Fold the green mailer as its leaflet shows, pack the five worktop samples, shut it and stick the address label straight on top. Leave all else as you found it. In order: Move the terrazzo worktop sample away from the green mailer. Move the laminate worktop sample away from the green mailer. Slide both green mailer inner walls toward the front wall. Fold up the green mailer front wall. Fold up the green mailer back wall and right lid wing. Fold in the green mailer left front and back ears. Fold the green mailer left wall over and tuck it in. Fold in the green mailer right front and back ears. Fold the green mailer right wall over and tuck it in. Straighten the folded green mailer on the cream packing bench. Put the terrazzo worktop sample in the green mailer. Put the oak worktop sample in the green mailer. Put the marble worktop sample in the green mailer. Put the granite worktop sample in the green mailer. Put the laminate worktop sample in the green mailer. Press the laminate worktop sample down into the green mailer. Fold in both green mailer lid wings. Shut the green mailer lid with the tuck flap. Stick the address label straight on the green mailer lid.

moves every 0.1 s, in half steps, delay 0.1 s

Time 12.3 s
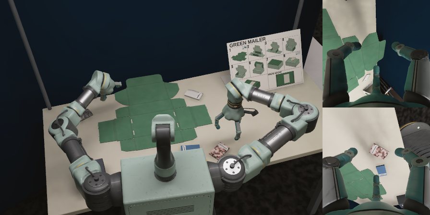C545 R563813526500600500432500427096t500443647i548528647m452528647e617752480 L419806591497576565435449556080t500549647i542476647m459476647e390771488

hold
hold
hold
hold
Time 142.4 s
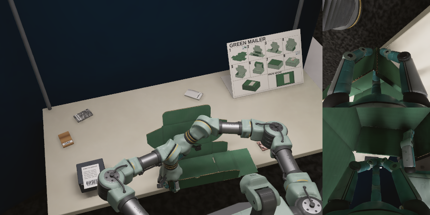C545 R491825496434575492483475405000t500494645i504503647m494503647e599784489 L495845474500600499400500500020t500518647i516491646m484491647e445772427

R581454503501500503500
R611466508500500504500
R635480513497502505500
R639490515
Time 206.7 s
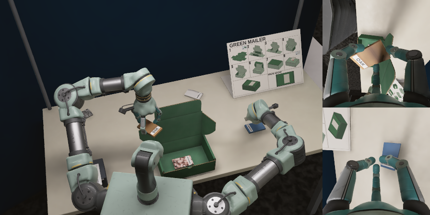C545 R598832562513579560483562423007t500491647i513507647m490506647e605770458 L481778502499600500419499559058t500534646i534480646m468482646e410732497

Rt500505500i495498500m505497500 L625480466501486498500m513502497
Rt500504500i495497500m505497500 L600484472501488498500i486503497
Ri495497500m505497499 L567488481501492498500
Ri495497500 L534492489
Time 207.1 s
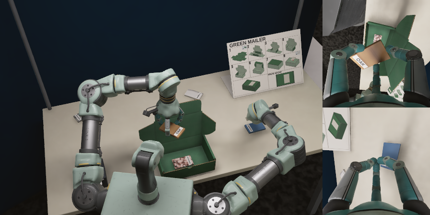C545 R598832562513579560483562423000t500494648i508505647m493505648e605770458 L498776498499600500415499553057t500534646i534480646m468482646e428729497

hold
Rt500506497i494497496m508495495
Rt500508496i492495495m511493494
Rt500510495i490494493m513492492
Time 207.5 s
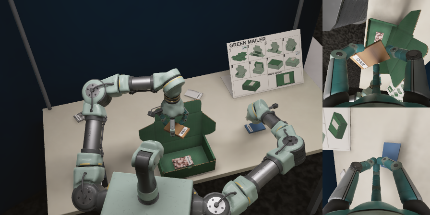C545 R598832562513579560483562423000t500495647i507504647m494504648e605769458 L499776498500600500415499553057t500534646i534480646m468482646e430729497

Rt500511494i488493492m514491491
Rm514491491
R496496498 L496498498
Ri489493493 L494500499
hold
R496494498
hold
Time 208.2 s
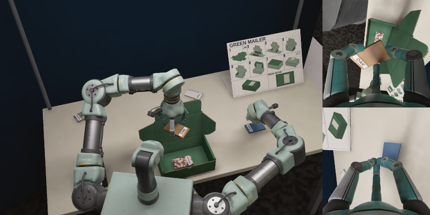C545 R598832562513579560483562423000t500495647i506504647m494504648e605769459 L498776498500600500415499553057t500534646i534480646m468482646e429729497

hold
hold
hold
B500497504
B500490513
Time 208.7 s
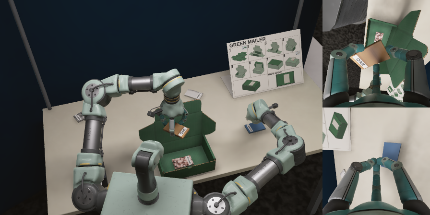C545 R598832562513579560483562423000t500495647i506504647m494504648e605769459 L498776498500600500415499553057t500534646i534480646m468482646e429729497

R499498497 B501480524
B501471535
B502464545
B503457554
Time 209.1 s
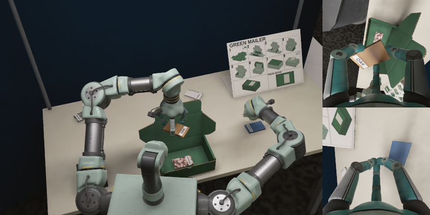C545 R593832570508579561489562422000t500495647i506504647m494504648e610770470 L499776499500600500411500546057t500534646i534480646m468482646e432729491

B504450562
L498498499 B504445568
B504441573
B505439577
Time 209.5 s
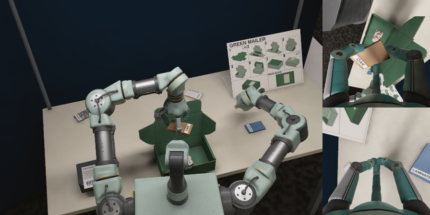C545 R582832588497579561504562421000t500495647i506504647m494504648e617770494 L503776500500600500404499528057t500534646i534480646m468482646e438729479

B505437579
B505436580
B506437579
B506440575
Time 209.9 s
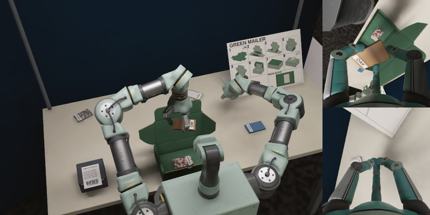C545 R563832607482579559523562424000t500495647i506504647m494504648e618770524 L507776503499600500400499505057t500534646i534480646m468482646e448730467

B504443570
B503448565
B503454558
B503461549
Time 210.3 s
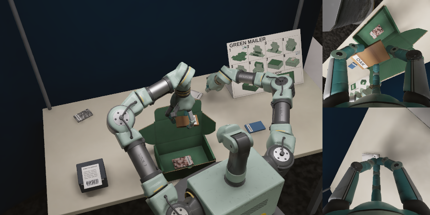C545 R541832621469579553539562431000t500495647i506504647m494504648e614769549 L509776507499600500402499483057t500534646i534480646m468482646e458729460

B502468540
B501476530
B500485518
B500494507
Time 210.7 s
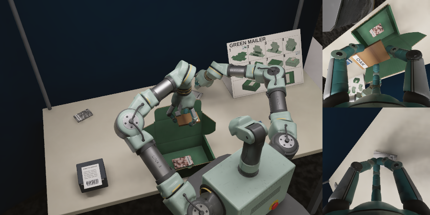C545 R530832625465579550545561435000t500495647i506504647m494504648e611769560 L510776509499600500404499473057t500534646i534480646m468482646e463729457

hold
hold
hold
hold
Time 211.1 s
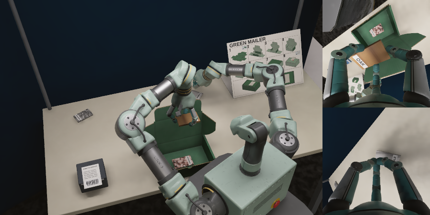C545 R530832625465579550545562436000t500495647i506504647m494504648e611769560 L509776508500600500404500473057t500534646i534480646m468482646e464729457

hold
hold
hold
hold
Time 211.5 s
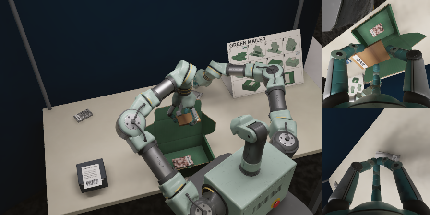C545 R530832625465579550545562435000t500495647i506504647m494504648e611769560 L510776509499600500404499473057t500534646i534480646m468482646e464729457

R494518495 L497528496
R487538494 L496562498
R483552494 L494604499500498500500
R481548493 L492628498m512502497
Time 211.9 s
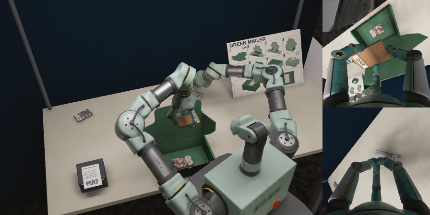C545 R529837625465579550545561435000t500495647i506504647m494504648e609772561 L509785509499600500404499473057t500534646i534480646m468482646e461735459

R487532494 L492644498501498498500
L493648497501498498500
L495648497m513502497
L495644496
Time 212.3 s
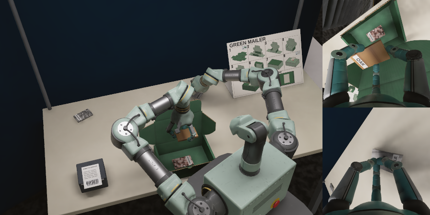C545 R527842624465579550545562435000t500495647i506504647m494504648e607775561 L508807509500600500404500472058t500534646i534480646m468482646e455752463

L497638496
L497630496
L499618497
L499604497
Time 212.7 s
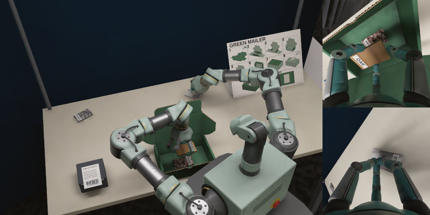C545 R527842624465579550545562435000t500495647i506504647m494504648e607775561 L507831509500600500404500472058t500534646i534480646m468481646e453768465

L501582498
L501558498
L501532498
hold
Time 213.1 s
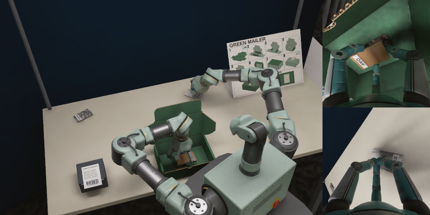C545 R527842624465579550545562435000t500495647i506504647m494504648e607775561 L508846509500600500404500472058t500534646i534480646m468481646e453776466

hold
hold
R498504495t500513492i486491490m517489488 Li490502498m509502498
R497512492t500521487i476486481m527484479 Lt500499500i496501499m503501499
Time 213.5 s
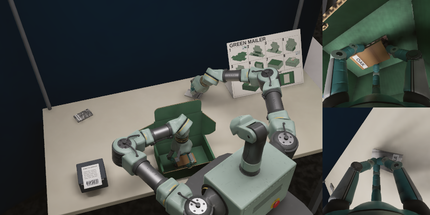C545 R527842624465579550545562435000t500495647i506504647m494504648e607775561 L508846509500600500404500472058t500534646i534480646m468482646e453777466

R496520489t500527480i469481471m534480468 L499496497t500501500i501500500m499500500
R497520488t500527480m534479468 Lt500502500i502499500m498499500
R496520489 L499492497t500504500i503498500m498498500
R498518486 L500484496t500505500i503497500m497497500
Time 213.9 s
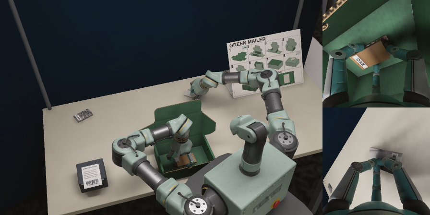C545 R526846623465579550545562435000t500496646i506504646m495504647e607777561 L507846509500600500404500472062t500536646i536480646m466481646e453776466

R510512474 L502460496t500514500i510494500m490494500
R523508460 L501434498t500518501i513492501m486492501
R533506449 L501406498i510494500
R540506444 L499390497m493496500
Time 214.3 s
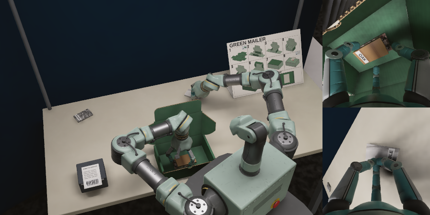C545 R529847617464578551545562436000t500495647i506503646m495503647e611777561 L508834509500600500404500472094t500554647i548472647m453473647e453770466

R541506442e543494494 L499394497t500503500
R543506443 L499412497
R540504444 L501446498
R539500446
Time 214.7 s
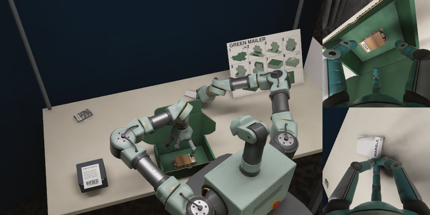C545 R536848609464579551545562436000t500495647i506503646m495504647e620776559 L507822509500600500404500472097t500556647i549472646m451472647e453760464

R537496445
R537496445 L500498496
R537496445 L500498496
R536496446
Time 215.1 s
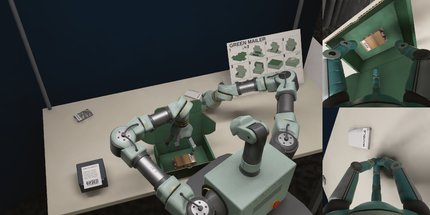C545 R542848600465579551545562436000t500495647i506503646m495504647e628776557 L508821509500600500404500472097t500556647i549472646m451472646e454759464

R536496448e536500489
R534494452e529496490
R525480461
R518464471
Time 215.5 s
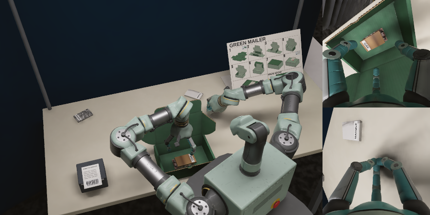C545 R548847592465579551545562436000t500495647i506503646m495504647e634776555 L508821509500600500404500472097t500556647i549472646m451472646e453759464

R512454479
R510452483
R506464487
hold
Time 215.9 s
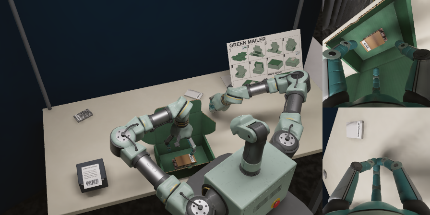C545 R550840589465579550545562436000t500495647i506503646m495504647e638773553 L508821509500600500404500472097t500556647i549472646m451472646e453759464

hold
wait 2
Rt500522487i474485481m528483478
Rt500531483i479489487m521487487
Rt500534485i493499501m508494498
